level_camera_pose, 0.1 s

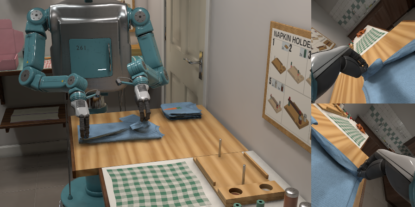R -281 640 1459, 4 98 -19, 23 -20 -95, 0, tips 15 40 125, 22 50 126, 4 49 125. L -55 596 1518, 5 98 -17, -28 18 94, 0, tips 14 -47 121, 22 -54 125, 3 -54 124. Base. Camera 684, 0 33 94, 100 1 0
R430660615504598481523480405000t500500500i500500500m500500500 L486649630505598483472518594000t500500500i500500500m500500500 B500500500

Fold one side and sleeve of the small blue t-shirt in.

R429660616505597478522477405000t505537480i496475487m501490494 L485651634508598480466521592000t505477487i498520490m502510495
